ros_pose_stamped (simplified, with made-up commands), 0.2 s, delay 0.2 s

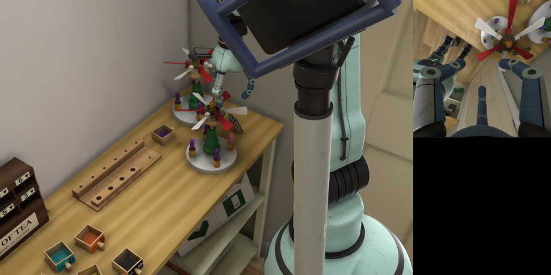R 321 -171 1073, -1 1 -100, 6 -100 -1, 70, tips 0 -43 147, 37 22 146, -37 22 147. Base. Camera -197 725 1815, 41 -63 -65, -83 -55 1
pose: {position: {x: 0.3213, y: -0.1713, z: 1.0728}, orientation: {x: -1.000, y: -0.029, z: 0.003, w: 0.003}}
gripper: {position: 0.0702}
thumb: {thumb_x: 0.0000, thumb_y: -0.0430, thumb_z: 0.1471}
index: {index_x: 0.0375, index_y: 0.0217, index_z: 0.1464}
middle: {middle_x: -0.0372, middle_y: 0.0215, middle_z: 0.1469}
base: {forward: 0.0000, left: 0.0000, turn_left: 0.000}

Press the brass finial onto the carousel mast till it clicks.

finished: true
